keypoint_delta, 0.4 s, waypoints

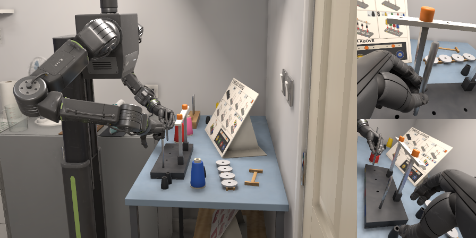R -102 415 1299, -4 89 46, 67 -32 67, 40, tips 13 13 105, 20 65 106, 5 66 105, -8 34 55, -18 33 50. L -62 469 1661, 3 65 -76, -100 2 -2, 2, tips 13 -31 105, 20 -45 106, 5 -46 105, -8 -35 48, -18 -35 44. Base. Camera 1449, -1 25 97, 100 3 0

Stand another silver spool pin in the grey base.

R499500500504499503498502496t500501500i500499500r500500499l500500500 L520503392475504509465504503t501491497i499506498m500504498r500500500l500501500 B501500500
